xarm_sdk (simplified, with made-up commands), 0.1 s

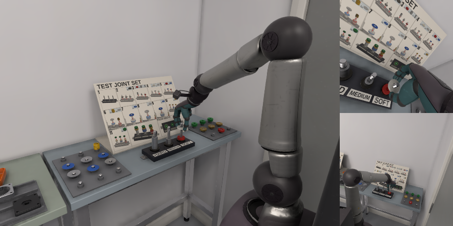R 493 -164 73, 0 1 -100, 94 -35 0, 33, tips 15 22 124, 23 71 125, 6 70 125, -10 42 56, -22 42 51. Base. Camera -28 547 428, 61 -73 -32, -76 -64 3
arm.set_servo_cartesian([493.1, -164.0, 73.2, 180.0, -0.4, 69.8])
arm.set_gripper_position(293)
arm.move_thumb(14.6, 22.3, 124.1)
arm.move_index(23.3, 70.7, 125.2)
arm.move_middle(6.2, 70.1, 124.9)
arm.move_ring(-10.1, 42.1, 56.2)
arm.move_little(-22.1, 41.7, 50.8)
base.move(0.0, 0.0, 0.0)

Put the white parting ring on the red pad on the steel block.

arm.set_servo_cartesian([492.6, -164.3, 39.7, 180.0, -0.3, 69.8])
arm.set_gripper_position(162)
arm.move_thumb(16.1, 29.4, 122.5)
arm.move_index(22.9, 66.7, 125.1)
arm.move_middle(6.2, 67.2, 123.8)
arm.move_ring(-10.6, 41.6, 56.9)
arm.move_little(-21.8, 41.7, 50.7)
